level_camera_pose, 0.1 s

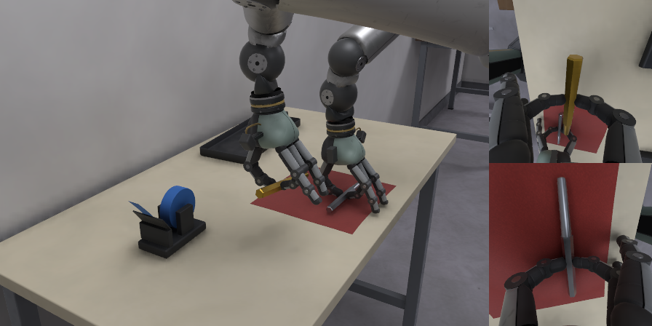R 213 500 978, 11 99 -7, 81 -13 -57, 7, tips 0 -15 129, 23 78 145, 0 10 131, -23 77 145. L 54 397 816, 12 99 -8, -82 14 55, 11, tips 0 14 129, 23 -87 141, 0 -14 130, -23 -78 145. Base. Camera 510, -1 39 92, 100 2 0
R553625495511599493581487443007t500500500i500500500m500500500r500500500 L514599454512599492418514555011t500500500i500500500m500500500r500500500 B500500500

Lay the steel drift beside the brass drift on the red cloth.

R553625495511599493581487443005 L514599454512599492418514555000t500491494i500498499m500513492
